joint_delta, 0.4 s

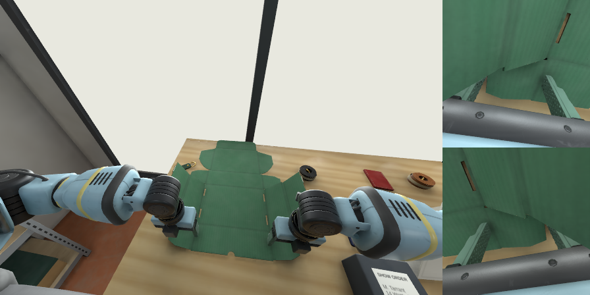R joints 95 48 -93 128 68 -82 -98, 363 -169 16, 1 5 -100, -1 -100 -5, 80. L joints 96 44 -93 127 69 -83 -96, 364 152 17, -1 -5 -100, 0 -100 5, 80. Torso joints 418. Base. Head 6 41. Camera 192 9 534, 75 8 -65, 10 -99 0

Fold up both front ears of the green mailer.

R536475507509538479529500 L533473509508536478530500 B500500500
